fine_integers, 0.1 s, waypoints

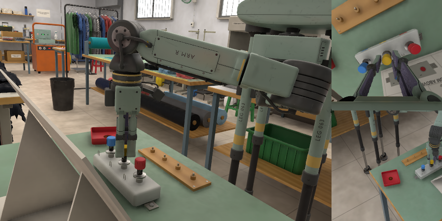R 722 -184 891, 0 0 -100, 62 78 0, 28. Camera 1133 233 1143, -77 -58 -27, -61 79 7
72245,-18383,89071,10400,29640,-62,2804

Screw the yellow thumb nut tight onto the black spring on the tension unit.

72322,-18321,89133,-3541,31187,-30,2807
